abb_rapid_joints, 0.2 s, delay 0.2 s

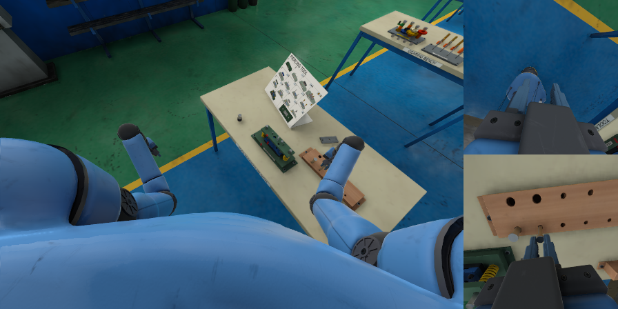R joints 27 23 73 0 -97 15, 521 -444 90, 0 0 -100, -68 -74 1, 15. L joints 40 10 102 0 -112 19, 394 478 144, 0 0 -100, 85 -52 0, 44. Torso joints 828. Base. Camera 94 10 875, 46 8 -88, 16 -99 0
T_ROB_R: MoveAbsJ [27.3,23.3,73.4,-0.3,-96.7,15.3], vmax, fine, tool0;
T_ROB_R: g_MoveTo 14.5;
T_ROB_L: MoveAbsJ [40.0,10.2,102.0,0.1,-112.2,18.7], vmax, fine, tool0;
T_ROB_L: g_MoveTo 44.2;
Set_torso [828.2];
Set_base [0.0,0.0,0.0];

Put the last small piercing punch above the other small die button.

T_ROB_R: MoveAbsJ [23.7,25.5,82.6,-0.3,-108.2,19.2], vmax, fine, tool0;
T_ROB_R: g_MoveTo 9.7;
T_ROB_L: MoveAbsJ [40.0,10.3,101.8,0.1,-112.2,18.7], vmax, fine, tool0;
Set_base [0.2,-0.1,0.0];
